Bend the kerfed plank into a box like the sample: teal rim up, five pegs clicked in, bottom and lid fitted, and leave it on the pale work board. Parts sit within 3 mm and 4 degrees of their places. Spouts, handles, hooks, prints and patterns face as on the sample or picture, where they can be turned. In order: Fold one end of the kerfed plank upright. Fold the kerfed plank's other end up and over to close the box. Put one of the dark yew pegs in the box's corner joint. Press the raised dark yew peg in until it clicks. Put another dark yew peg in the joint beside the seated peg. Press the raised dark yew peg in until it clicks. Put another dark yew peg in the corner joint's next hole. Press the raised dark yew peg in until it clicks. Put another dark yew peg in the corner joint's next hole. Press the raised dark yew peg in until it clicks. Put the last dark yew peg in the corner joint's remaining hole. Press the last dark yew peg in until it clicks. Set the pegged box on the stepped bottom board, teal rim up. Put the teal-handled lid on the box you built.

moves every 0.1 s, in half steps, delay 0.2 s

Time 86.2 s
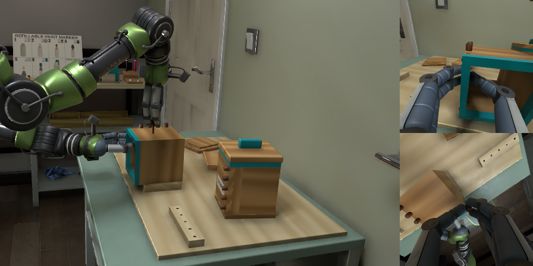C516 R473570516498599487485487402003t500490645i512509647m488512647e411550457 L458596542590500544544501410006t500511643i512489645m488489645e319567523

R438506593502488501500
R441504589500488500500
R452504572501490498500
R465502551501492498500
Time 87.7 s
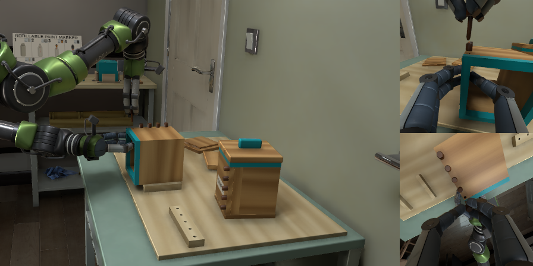C516 R456571544500599487498487401003t500490645i512509647m488512647e406545470 L458596543590500544544501410006t500511643i512489645m488489645e319567523

hold
R500506500496500502500
R502512501495500504500
R503520502494500505500
R502522501495500504500
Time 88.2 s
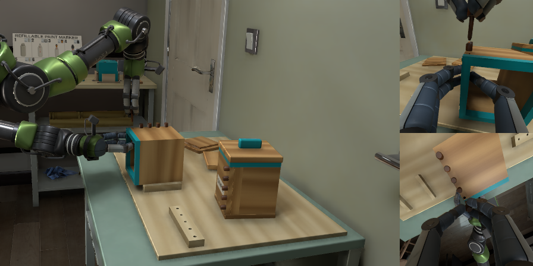C516 R456571543500599487498487401003t500490645i512509647m488512647e406545470 L458596543590500544544501410006t500511643i512489645m488489645e319567523

R501522498
R500520497
R500518497
R498514499
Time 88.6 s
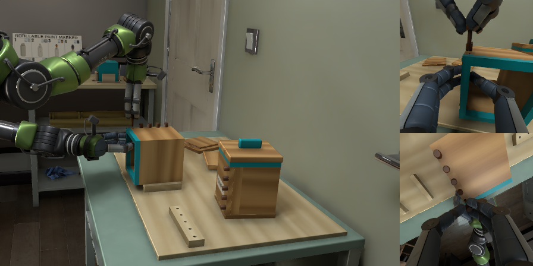C516 R457575544497598483499483401003t500490645i512509647m488512647e407544471 L458596543590500544544501410006t500511643i512489645m488489645e319567523

R498510499
R498506499i500499500
Rt500500501i500499500m500499500
R499502494t500499500i500501500m500501500
